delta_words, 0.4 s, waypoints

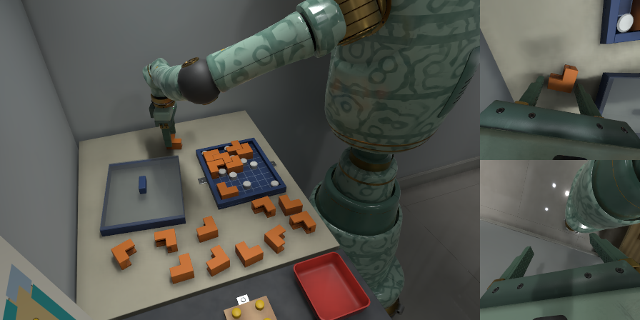R 479 715 1129, 18 96 -19, -65 -3 -76, 110. L -221 626 879, 1 100 1, -1 1 -100, 61. Base. Camera 1410, 0 64 77, 100 0 0

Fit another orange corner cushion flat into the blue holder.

R right 0 L down 6 near 1 B500500500
